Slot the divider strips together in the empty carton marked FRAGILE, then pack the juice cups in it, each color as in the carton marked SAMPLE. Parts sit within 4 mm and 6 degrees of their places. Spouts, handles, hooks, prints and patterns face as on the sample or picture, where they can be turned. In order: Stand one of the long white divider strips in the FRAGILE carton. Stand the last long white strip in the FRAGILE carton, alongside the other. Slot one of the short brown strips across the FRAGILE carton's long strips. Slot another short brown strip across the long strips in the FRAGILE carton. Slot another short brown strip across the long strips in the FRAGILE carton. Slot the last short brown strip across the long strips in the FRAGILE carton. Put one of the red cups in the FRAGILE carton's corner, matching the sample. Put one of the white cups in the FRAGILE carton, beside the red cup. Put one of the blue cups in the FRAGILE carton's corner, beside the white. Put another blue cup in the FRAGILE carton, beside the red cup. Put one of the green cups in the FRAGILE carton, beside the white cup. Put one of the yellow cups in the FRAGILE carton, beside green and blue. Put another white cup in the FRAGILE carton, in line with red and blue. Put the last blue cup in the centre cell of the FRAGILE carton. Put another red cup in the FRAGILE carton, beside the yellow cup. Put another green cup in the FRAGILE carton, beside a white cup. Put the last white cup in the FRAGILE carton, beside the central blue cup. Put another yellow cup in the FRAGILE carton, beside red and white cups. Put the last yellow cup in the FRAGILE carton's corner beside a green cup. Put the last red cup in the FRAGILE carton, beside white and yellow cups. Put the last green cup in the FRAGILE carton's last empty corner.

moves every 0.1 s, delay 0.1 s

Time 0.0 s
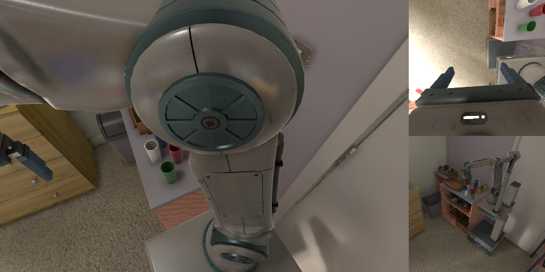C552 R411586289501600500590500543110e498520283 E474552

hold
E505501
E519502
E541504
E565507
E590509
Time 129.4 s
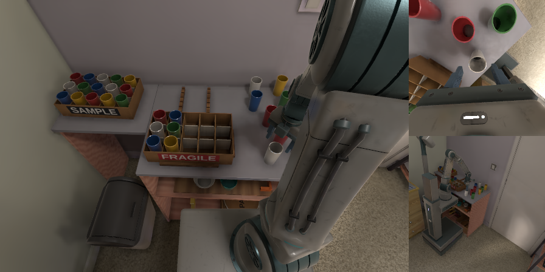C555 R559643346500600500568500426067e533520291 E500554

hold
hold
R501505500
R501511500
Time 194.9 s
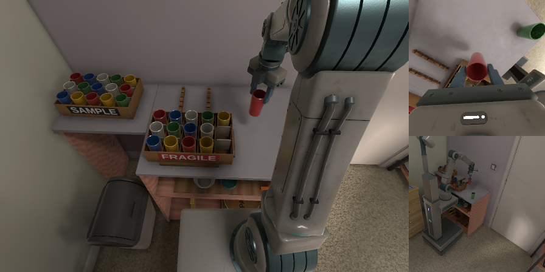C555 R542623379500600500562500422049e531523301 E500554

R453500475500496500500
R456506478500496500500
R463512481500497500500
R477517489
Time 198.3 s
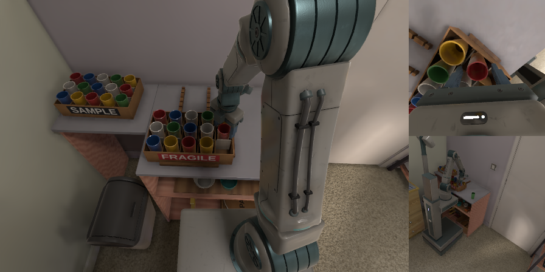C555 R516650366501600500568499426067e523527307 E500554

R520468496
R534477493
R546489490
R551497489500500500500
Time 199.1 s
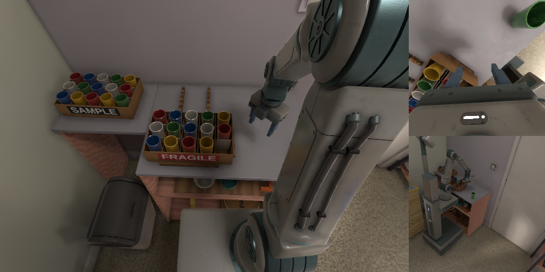C555 R548639359500600500568500426067e534521294 E500554

R551500489
R552500489
R551500490
R548502490
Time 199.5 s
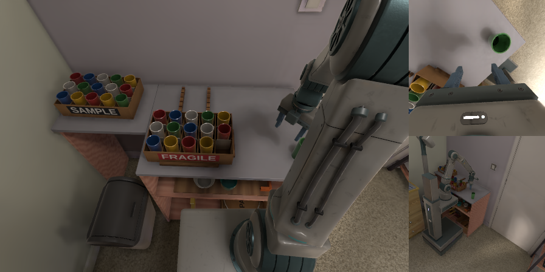C555 R570639354500600500568500426067e539521295 E500554

R544506491
R532509494
R518511496
R507508498
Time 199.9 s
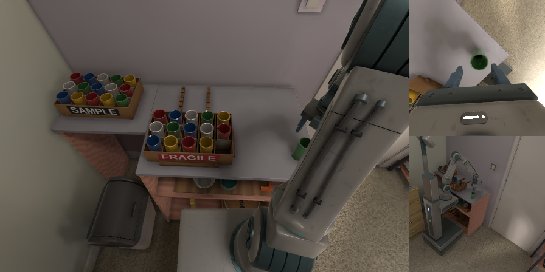C555 R586642351500600500568500426067e545523299 E500554

hold
hold
hold
hold
R500505500
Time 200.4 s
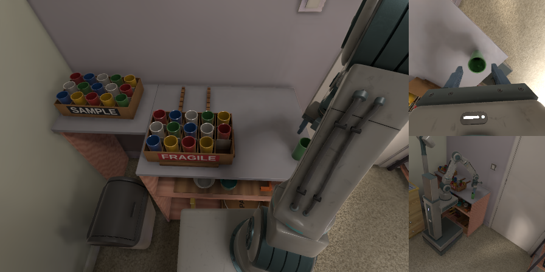C555 R588643351500600500568500426067e546524301 E500554

R500512500
R500517500
R500519500
R500517500
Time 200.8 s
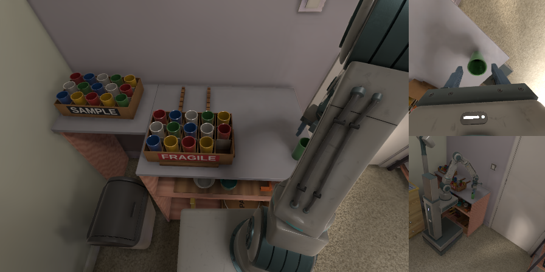C555 R587647350500600500568500426067e547525304 E500554

R500513500
R499506500
R500502500
R500500500
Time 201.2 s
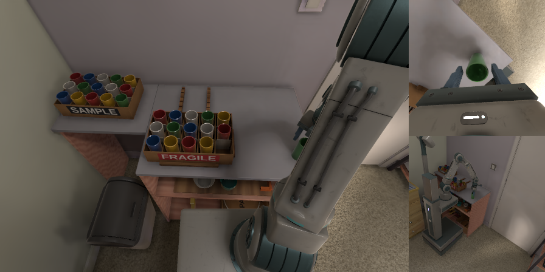C555 R587653350500600500568500426067e549527307 E500554

hold
R500500500500500500478
hold
R500500500
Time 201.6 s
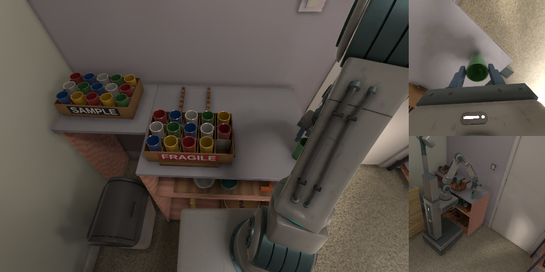C555 R587653351500600500568500426049e549527307 E500554

hold
hold
R500500500500500500494
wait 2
R500491500
R500480500
R500466500
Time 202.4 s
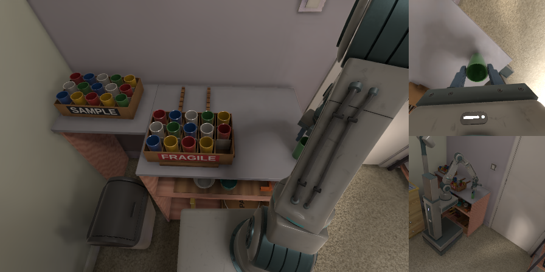C555 R587651350500600500568500426049e548527306 E500554

R498457500
R492454500
R482458499
R467473500
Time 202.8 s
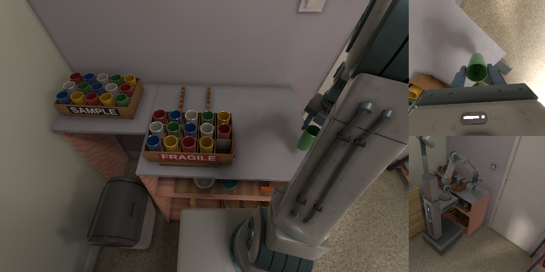C555 R585633351500600500568500426049e544522295 E500554

R455489500
R449498500
R448500499
R448500499
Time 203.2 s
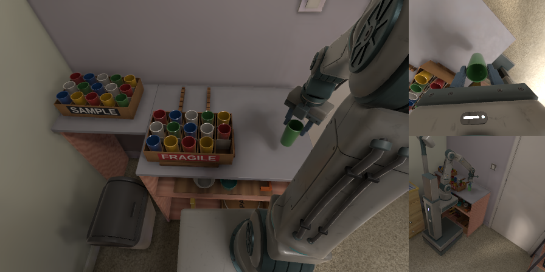C555 R566628350500600500568500426049e539519284 E500554

R449500500
R449500500
R448500500
R448500500
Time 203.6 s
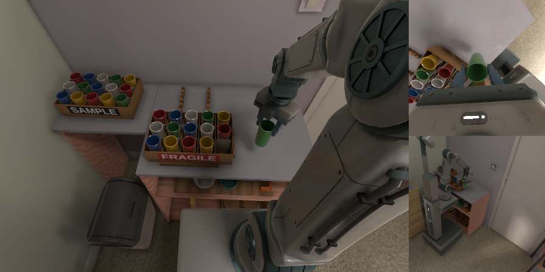C555 R544628350501600500568500426049e535518279 E500554

R449500500
R451500500
R456501499
R468506500
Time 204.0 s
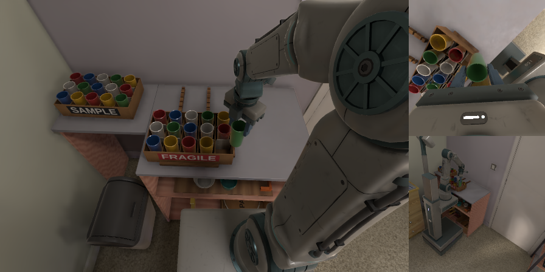C555 R522628350501600500568500426049e533518279 E500554

R481509500
R492506500
R498502500
hold
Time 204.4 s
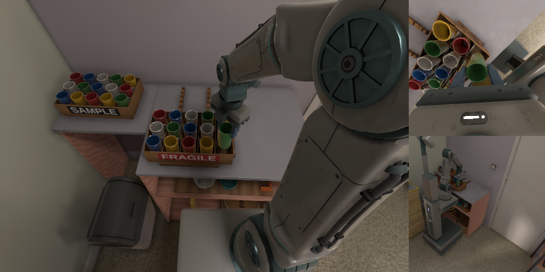C555 R515631350500600500568500426049e531518282 E500554

hold
hold
hold
R500508500
R500517500
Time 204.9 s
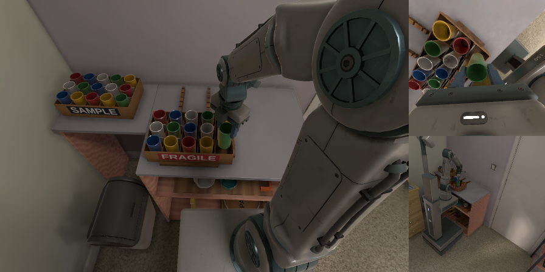C555 R515631350500600500568500426049e531518282 E500554

R500528500
R500535499
R500534500
R500527500
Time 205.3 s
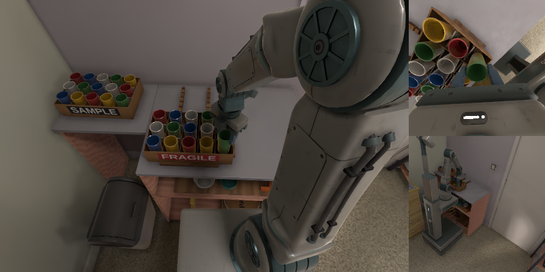C555 R515642350500600500568500426049e529520290 E500554

R501519500
R501513499
R500507499
hold
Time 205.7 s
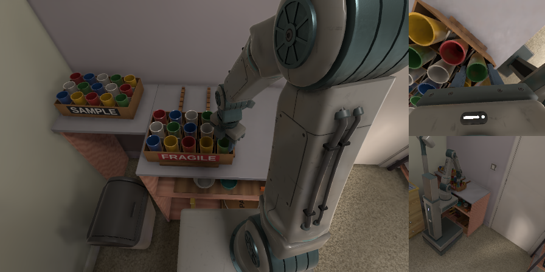C555 R515652350500600500568500426049e527522298 E500554

R500500500
hold
R500500500500499500518
hold
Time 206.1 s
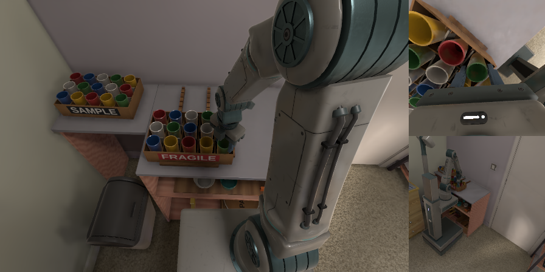C555 R515652350500600500568500426051e527523298 E500554

R500500500500500500500
hold
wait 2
R500492500
R500483500
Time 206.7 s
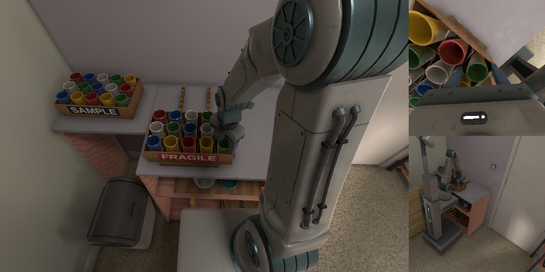C555 R515652350500600500568500427067e527523298 E500554

R500471500
R500463501499500501500
R496457504497500503500
R492457508495500505500
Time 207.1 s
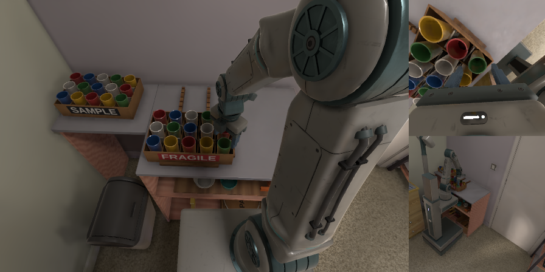C555 R515641350500600500568500427067e529520289 E500554

R486460515494500506500
R481464521493500507500
R479470523493500507500
R481475523495500506500
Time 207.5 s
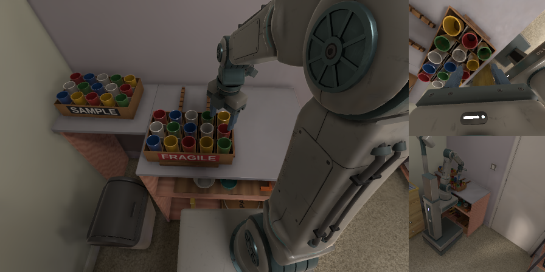C555 R509623356491599492568500427067e530519287 E500554

R485481518497500504500
R490487512498500502500
R495494506
hold
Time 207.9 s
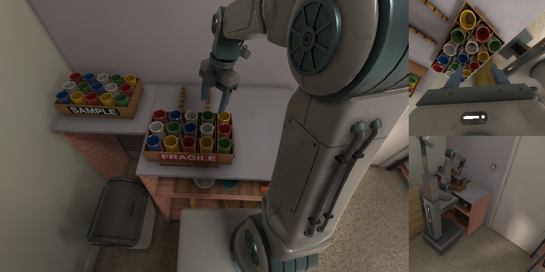C555 R503614364485598486568500427067e529521293 E500554

R500500500
hold
hold
hold
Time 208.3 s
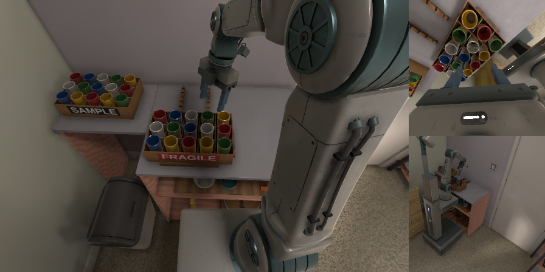C555 R502614364485598486568500427067e529521294 E500554

hold
hold
hold
hold
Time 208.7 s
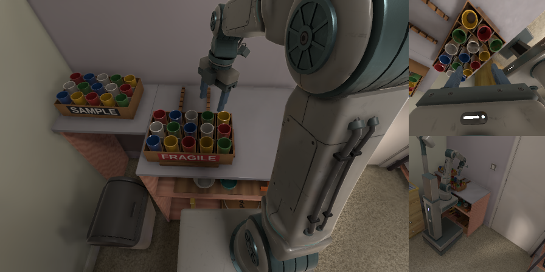C555 R502614364485598486568500427067e529521294 E500554

done
